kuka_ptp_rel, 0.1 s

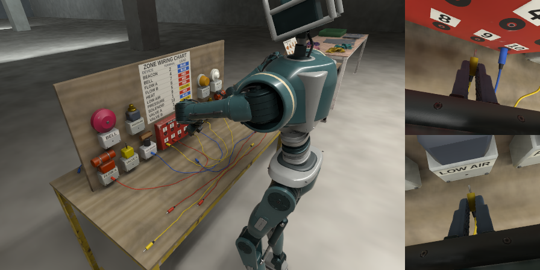R joints 84 47 -124 81 -126 35 -118, 580 -340 61, 49 -8 -87, 0 -100 9, 11. L joints 73 5 -110 66 -130 39 -88, 579 -52 56, 50 -27 -82, 1 -95 32, 11. Torso joints 487. Base. Camera -206 844 744, 53 -68 -51, -80 -60 -3

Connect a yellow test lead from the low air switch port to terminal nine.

R: PTP_REL {A1 -0.01, A2 -0.03, A3 0.00, A4 -0.05, A5 0.04, A6 -0.02, A7 -0.04}
R: GRIP(0.0)
L: PTP_REL {A1 -0.01, A2 -0.02, A3 0.00, A4 -0.06, A5 0.04, A6 -0.02, A7 -0.05}
L: GRIP(0.0)
